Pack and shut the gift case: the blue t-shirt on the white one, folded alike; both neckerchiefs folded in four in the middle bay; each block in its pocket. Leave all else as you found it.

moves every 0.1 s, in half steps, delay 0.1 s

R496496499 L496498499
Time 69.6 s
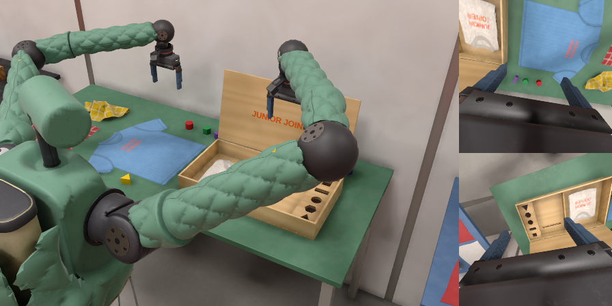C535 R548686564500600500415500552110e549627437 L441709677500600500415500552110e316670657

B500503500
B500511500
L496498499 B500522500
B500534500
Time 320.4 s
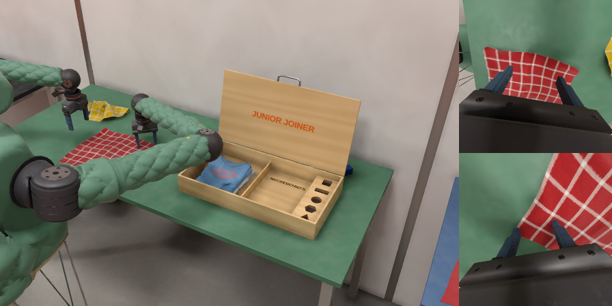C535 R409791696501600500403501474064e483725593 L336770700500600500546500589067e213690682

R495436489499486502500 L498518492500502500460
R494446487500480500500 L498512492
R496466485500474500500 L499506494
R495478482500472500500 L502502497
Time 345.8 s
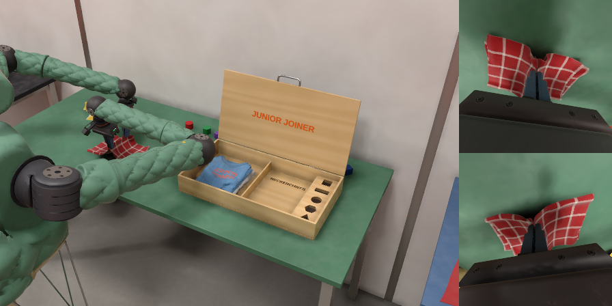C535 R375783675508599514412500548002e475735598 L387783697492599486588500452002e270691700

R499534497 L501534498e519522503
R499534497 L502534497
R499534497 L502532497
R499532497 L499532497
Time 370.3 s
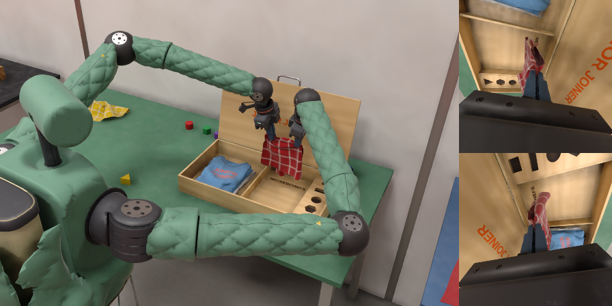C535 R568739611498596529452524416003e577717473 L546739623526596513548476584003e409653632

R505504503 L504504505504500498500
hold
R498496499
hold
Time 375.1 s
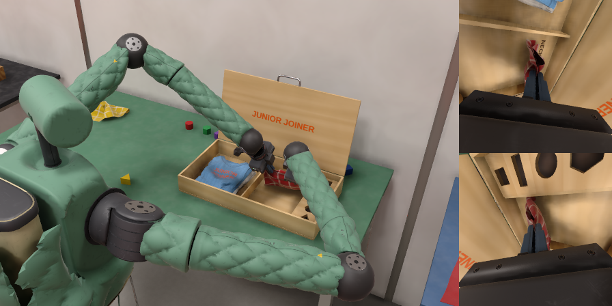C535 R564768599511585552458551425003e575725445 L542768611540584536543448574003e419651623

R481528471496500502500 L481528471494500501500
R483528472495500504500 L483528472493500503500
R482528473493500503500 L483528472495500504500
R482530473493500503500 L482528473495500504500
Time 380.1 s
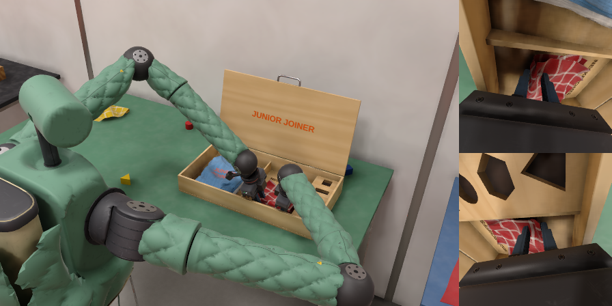C535 R555788582501594535453531417024e573726439 L533789594530594518547469583024e422664628

R494490494496500502500 L494490494496500502500
R491482489493500503500 L491482489495500504500
R488472485489500505500e504490508 L488474485491500506500
R488466482487500508500 L486466481486500507500
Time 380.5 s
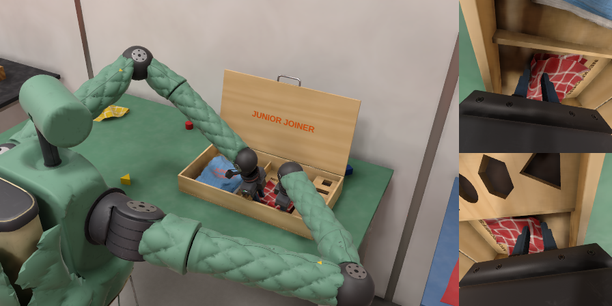C535 R553786580499595530452526416024e574725439 L532785592527595514548474584024e420663629

R487460484483500511500 L487462484483500508500e488518518
R489460488483498511500 L491458489482500509500e489518517
R493454496484498509500 L494454494484500509500e489520517
R497452501487500506500 L497452501488500507500
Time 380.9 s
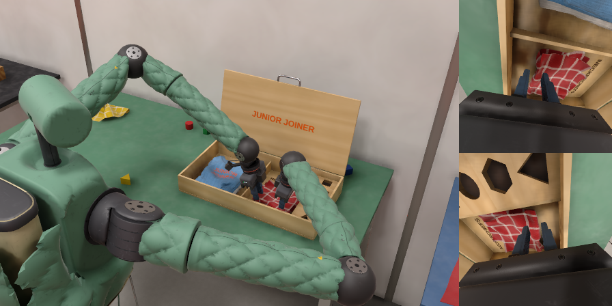C535 R552777577492598519451513413024e575723442 L530777590521598502549488586024e415664633

R498450503489500505500 L498452503491500506500
R497452505492500504500 L498454503492500504500
R498452506492500504500 L498452506493500503500e496508507
R500454507492500504500 L500454507493500503500e497506505
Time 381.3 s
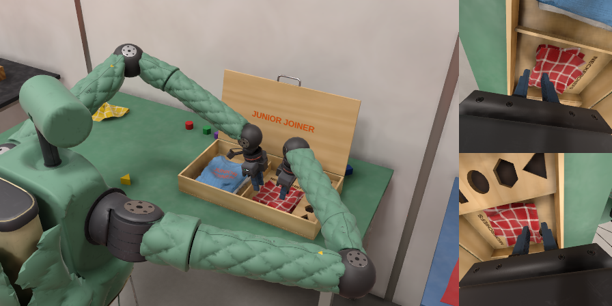C535 R552766579488599511451504413024e576721447 L530766591517598496549495587024e411663635

R500456507495500504500 L501456506493500503500
R498462506496500502500 L498462506495500504500
R499470504496500502500 L498470506496500502500
R499478504 L498478503
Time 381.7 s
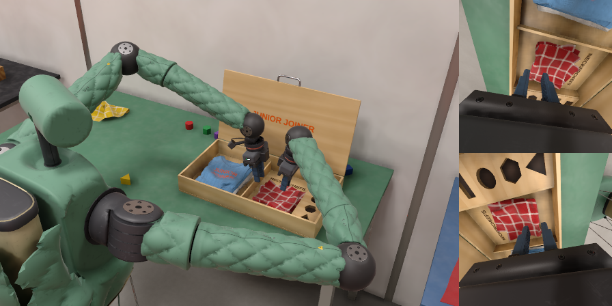C535 R552760580486599509451501413024e576720451 L531760592515599492549499587024e409663636

R497486501 L499488502499500502500
R496494499498500499500
hold
hold
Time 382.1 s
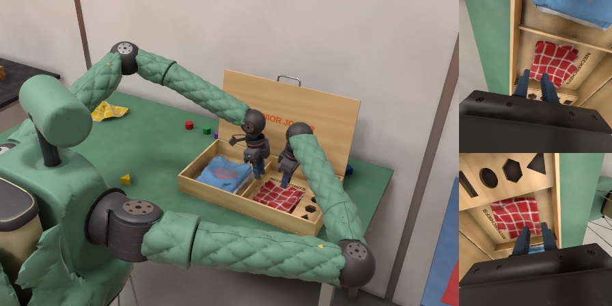C535 R553759580486599508451500413024e576720452 L531759593514599492549500587024e409663636

R499494494 L497496505500506500510
R501490491 L499496509502512501500
R504488486 L502498516503520502500e516522498
R505486482499502497500 L504498519503524502500
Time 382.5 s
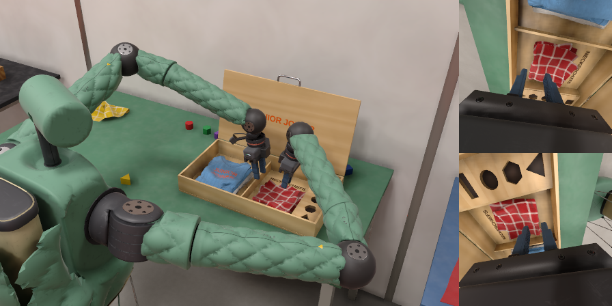C535 R553758579486599508451500413024e576719450 L531759595512599492557500582034e410664637

R507484478 L505498522505528503500
R508484481498500499500 L505500522505530503500
R508484481498500499500 L506500523506530502500
R506484480499500497500 L505502525506530502500e523528494
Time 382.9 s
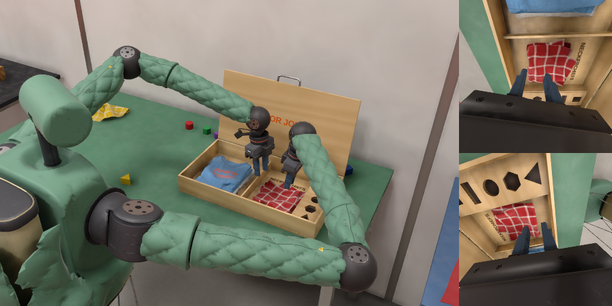C535 R555755575487599507450500413024e576718446 L533759600509599493573499568034e411668638

R506484480499500497500 L505502525507532504500e524528492
R506484480498500496500 L506502521507532504500e525526490
R507484483 L506502521505530503500e524526492
R507486483 L506504521505532503500e524528492
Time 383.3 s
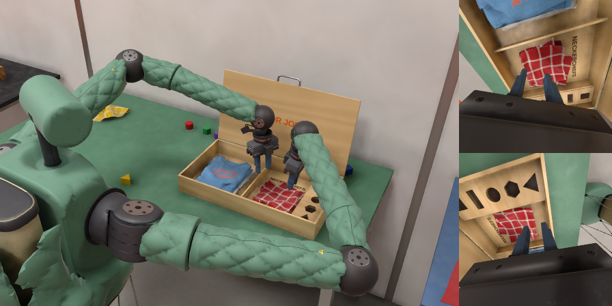C535 R557753570489599506450500413024e575716443 L535760605504600496587499549034e413671637

R507486483498500499500 L506504521505532503500
R507486483 L506504516505530503500
R507486483499500497500 L507504519506530502500
R505488482499500497500 L508504517506530502500
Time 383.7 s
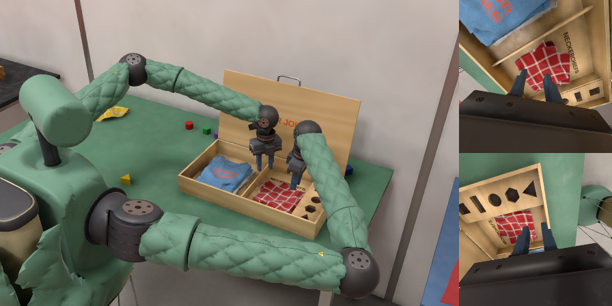C535 R560750566491599505450500413024e575715440 L537762610501600499597500525034e416674636

R505488482 L508506517506532502500e523520487
R505488484498502499500 L509508516506532499500
R508488484 L511510517507532497500
R505488484499500497500 L511512517507530497500
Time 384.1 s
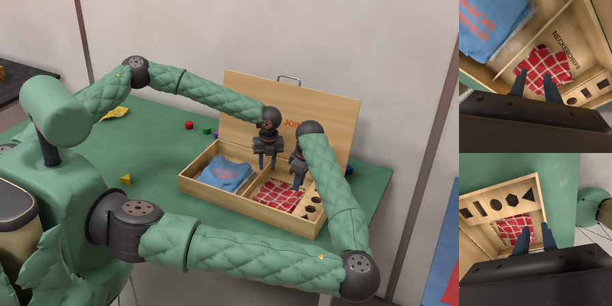C535 R562749563491599505450500414024e574714437 L539764613501600503600499504034e418676635

R505488484 L509514516507530500500
R505488484 L510516514507530500500
R505488484498500499500 L511518512506532499500e524530489
R504490486 L511518512507530497500e524528489
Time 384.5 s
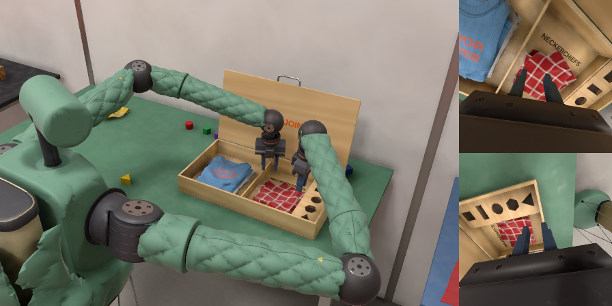C535 R564747560493600504450500413024e573713434 L543769616503600507597499478034e420680635

R506490487499500497500 L511520512507532497500e521528490
R506490487 L511522509506530499500e521532490
R503490488 L511520509506528499500e521532490
R501492491498500499500 L508516506506524499500e521530490
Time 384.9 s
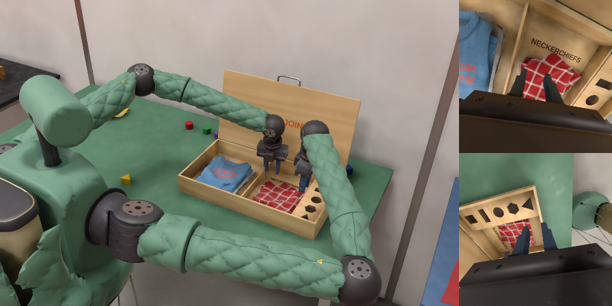C535 R565745557494600504450500413024e573712431 L545774619505599511590500457034e421683634

R502492494 L507512504504518498500e518526491
R501494496 L503506502503512499500
L500502500
L498498499500502500500
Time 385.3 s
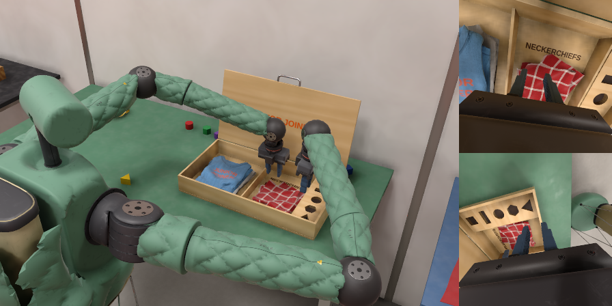C535 R566745557494600503450500413024e573712431 L547776619506599512587500450034e422684634

hold
hold
L494504501501500498515
L493512503
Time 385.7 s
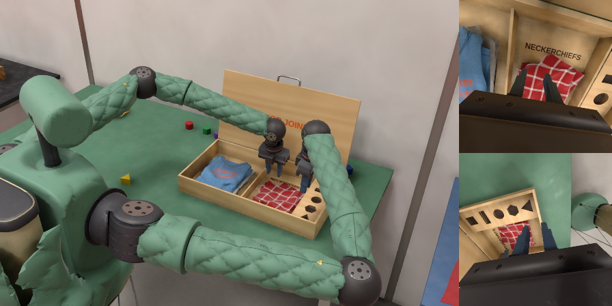C535 R566745557494600503450500413024e573712431 L546777619507599512587500450034e422685634

L491520503
L489528505
L491532503
L493534503
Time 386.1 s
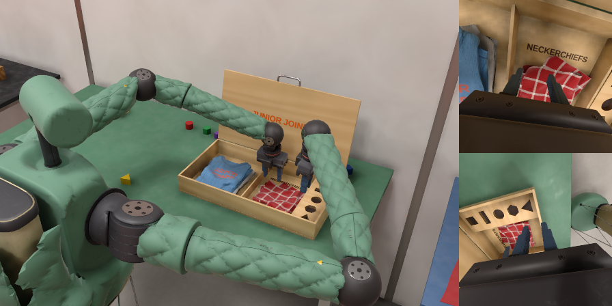C535 R566745557494600503450500413024e573712431 L545783620507599512587500450049e422688635

L497534501e518536491
L498532499e519532489
L498522499e517526489
L496514499
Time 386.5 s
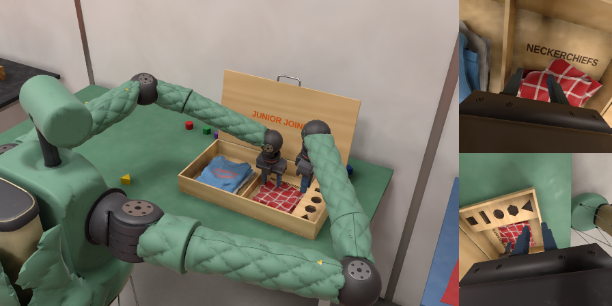C535 R566745557494600503450500413024e573712431 L545790621507599512587500450049e423692635

hold
hold
hold
hold
L498496499500500500497
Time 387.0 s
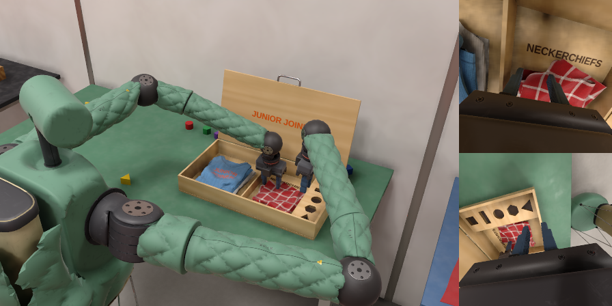C535 R566745557494600503450500413024e573712431 L545791621507599512587500450049e423692635

L498498499500500500496
hold
L496496499500500500497
hold
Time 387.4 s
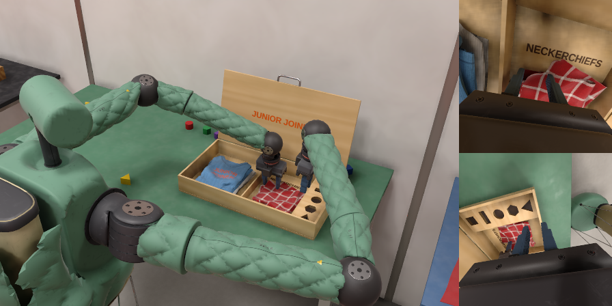C535 R566745557494600503450500413024e573712431 L545791621507599512587500450042e423693635

L497496501500500500497
hold
L498496499500500500497
L497496498
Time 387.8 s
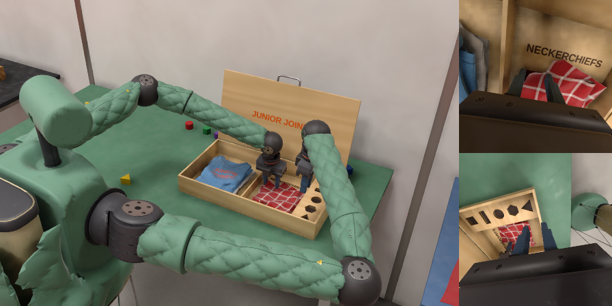C535 R566745557494600503450500413024e573712431 L545791621507599512587500450036e423693635

L497496498500500500497
hold
L497498501500500500497
hold
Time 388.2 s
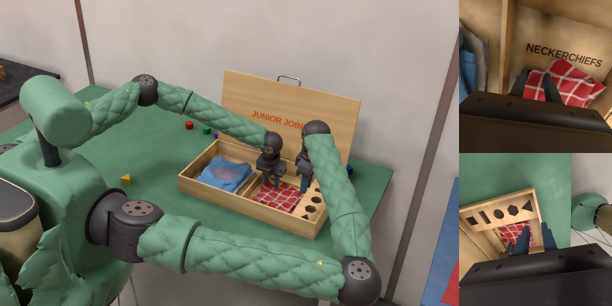C535 R566745557494600503450500413024e573712431 L545791621506599512587500450030e423693635

L498496499500500500497
hold
L497496498501500498497
hold
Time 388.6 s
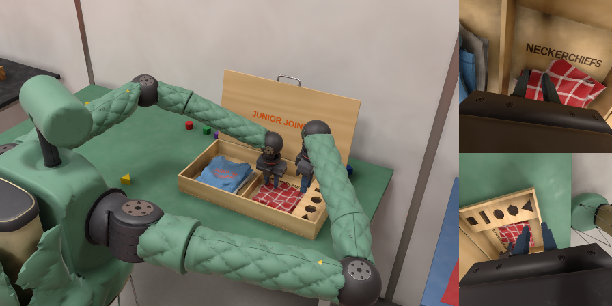C535 R566745557494600503450500413024e573712431 L545791620507599512587500450024e423693635

L497496501498500499497
L497496501
L497498501500500500497
hold
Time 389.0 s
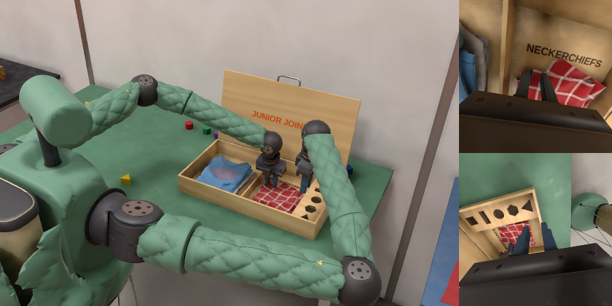C535 R566745557494600503450500413024e573712431 L545791621507599512587500450018e423693635

L497496498500500500497
hold
L498496499500500500497
hold
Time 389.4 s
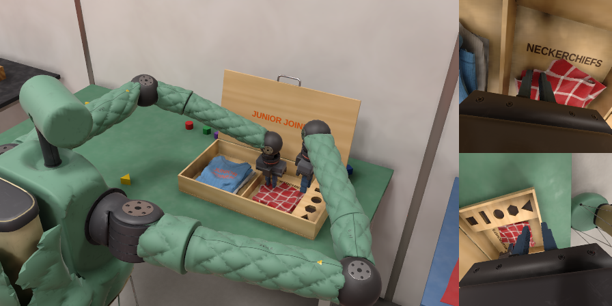C535 R566745557494600503450500413024e573712431 L545791621507599512587500450012e423693635

L498496499500500500497
L496496499
L496496499500500500497
hold
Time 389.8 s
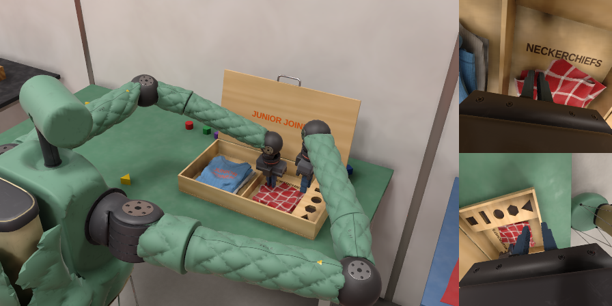C535 R566745557494600503450500413024e573712431 L545791621507599512587500450003e423693635

hold
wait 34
L499482497501500498497
L503462492
L505440489500500500500e514482486
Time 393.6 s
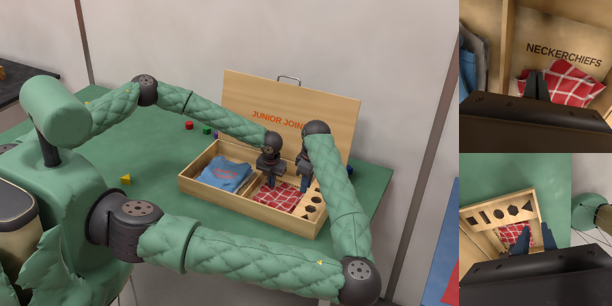C535 R566745557494600503450500413024e573712431 L545789620507599512587500450002e423691635

L507424486e514472483
L505412484e515472484
L504408483500496500507e511468483
L505408482497490501500e515472481
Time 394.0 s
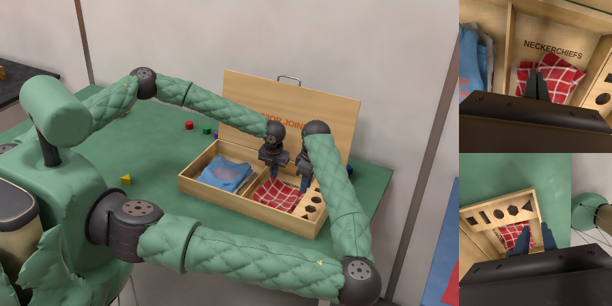C535 R566745557494600503450500413024e573712431 L547771617507599512587500451002e422681633

L505408477496484502500e518472476
L504408476496482502500e518474476
L503406473497482501500e517468475
L500410474497484501500e517470475
